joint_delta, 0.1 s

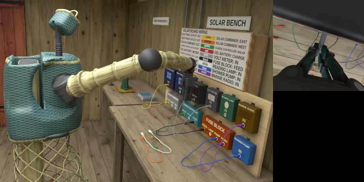R joints 123 39 55 86 114 78 -138, 845 -265 259, 5 0 -100, -7 -100 0, 11. Torso joints 654. Base. Camera -95 -1675 726, 36 90 -26, 93 -36 5

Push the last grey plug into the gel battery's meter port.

R493494501484499498492500 B500500500
